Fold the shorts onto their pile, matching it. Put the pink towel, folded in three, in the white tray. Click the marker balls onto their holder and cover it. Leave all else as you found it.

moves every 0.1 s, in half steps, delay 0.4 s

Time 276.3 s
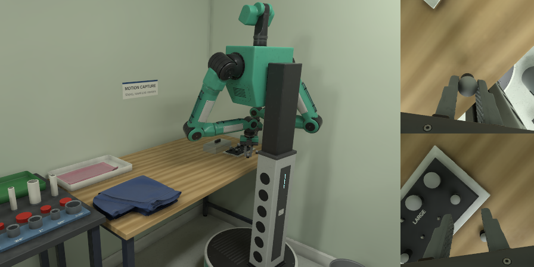C516 R596652764496598518598501519037e677603703 L580658703502600507599499486023e494608662

R576506481496504499500 L482496563502492500500
R565506481496504499500 L484496564500490500500
R550504484498504498500 L487496568500490500500
R534504489 L489498567502492500500
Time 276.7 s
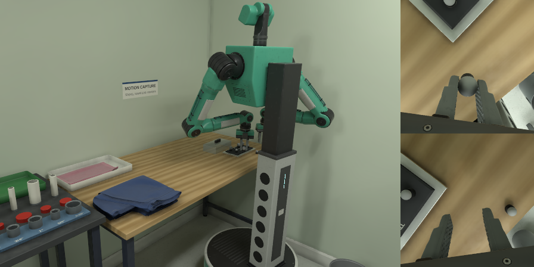C516 R615654761498599514599501513040e689592696 L575653717501600506600499491023e492605669

R517502493 L489500567502492502500
L489498566502492502500
R500498498 L488498564502492500500e511484536
R500498498 L488502560500492500500
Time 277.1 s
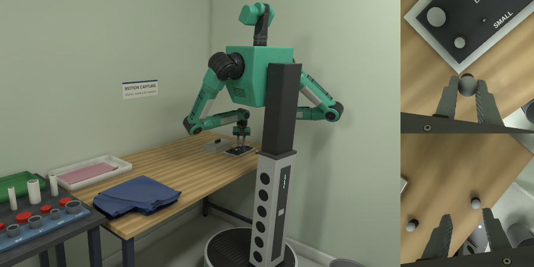C516 R629656758499599511599500510040e698582691 L571652731501600506600499498023e494603675

L488512553500492500500
L488520543502494500500
L490520531502496500500
L492514520
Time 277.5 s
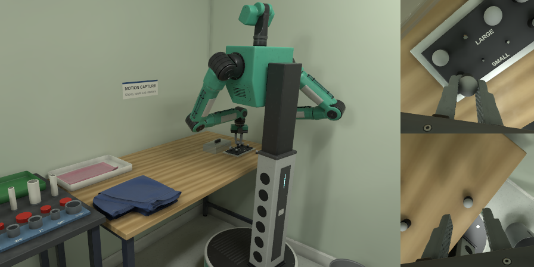C516 R632656757499599511599500510040e699580690 L569652745500600507600500504023e497600682

L498508509
hold
hold
hold
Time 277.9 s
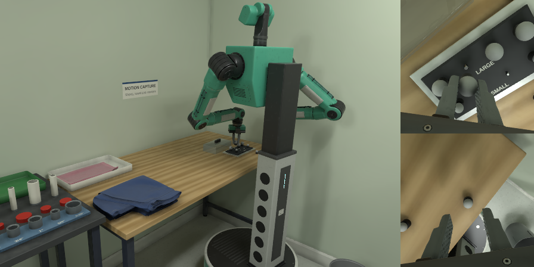C516 R632656757499599511599500510040e699580690 L567656756500600507600500508023e500599686

L499502496
L499508496
L499514496
L499516496
